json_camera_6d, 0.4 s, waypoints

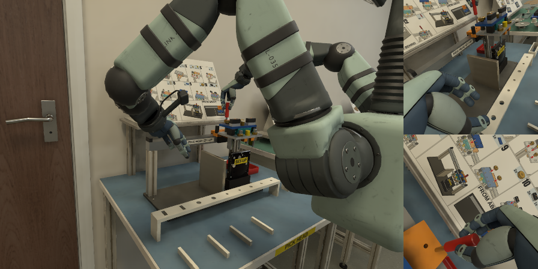R 108 -114 954, -5 98 21, -71 -18 68, 8, tips 13 29 104, 20 50 105, 5 50 105, -9 36 47. L -41 44 582, 53 82 23, 10 21 -97, 24, tips 12 -21 104, 19 -58 105, 5 -58 105, -8 -34 55. Base. Camera 401, 5 -98 -21
{"right": {"position": [0.108, -0.114, 0.954], "rotation": [-0.704, 0.117, -0.700, -0.708, -0.185, 0.681], "gripper": 0.008, "thumb": [0.013, 0.029, 0.104], "index": [0.020, 0.050, 0.105], "middle": [0.005, 0.050, 0.105], "ring": [-0.009, 0.036, 0.047]}, "left": {"position": [-0.041, 0.044, 0.582], "rotation": [0.845, -0.535, -0.027, 0.099, 0.206, -0.974], "gripper": 0.024, "thumb": [0.012, -0.021, 0.104], "index": [0.019, -0.058, 0.105], "middle": [0.005, -0.058, 0.105], "ring": [-0.008, -0.034, 0.055]}, "base": [0.000, 0.000, 0.000]}

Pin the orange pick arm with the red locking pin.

{"right": {"position": [0.098, -0.104, 0.947], "rotation": [-0.807, 0.084, -0.584, -0.588, -0.203, 0.783], "gripper": 0.000, "thumb": [0.014, 0.041, 0.100], "index": [0.018, 0.042, 0.103], "middle": [0.005, 0.045, 0.103], "ring": [-0.009, 0.036, 0.047]}, "left": {"position": [-0.041, 0.044, 0.582], "rotation": [0.844, -0.535, -0.026, 0.099, 0.205, -0.974], "gripper": 0.024, "thumb": [0.013, -0.021, 0.104], "index": [0.019, -0.057, 0.105], "middle": [0.006, -0.058, 0.105], "ring": [-0.008, -0.034, 0.055]}, "base": [0.000, 0.000, 0.000]}
